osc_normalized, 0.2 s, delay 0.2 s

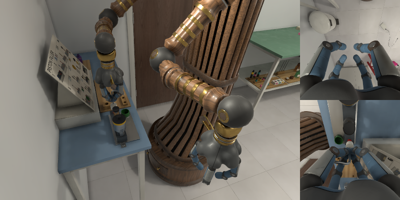R 567 28 941, 0 -2 -100, 55 -83 2, 0, tips 0 -9 178, 8 1 178, -2 10 178, -11 -2 179. L 416 546 924, -2 -2 -100, -86 -50 2, 40, tips 0 30 179, 30 0 179, 0 -30 179, -30 0 179. Base. Camera 775 732 1514, -40 -66 -63, -86 51 2

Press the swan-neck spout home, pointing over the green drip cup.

[-0.006, 0.001, -0.011, -0.001, 0.001, 0.111, 1.00, 0.000, 0.000, 0.000, 0.000, 0.000, 0.000, 0.000, 0.000, 0.000, 0.000, 0.000, 0.000, 0.000, 0.000, 0.000, 0.000, 0.000, 0.000, 0.59, 0.000, 0.000, 0.000, 0.000, 0.000, 0.000, 0.000, 0.000, 0.000, 0.000, 0.000, 0.000, 0.000, 0.000, 0.000]
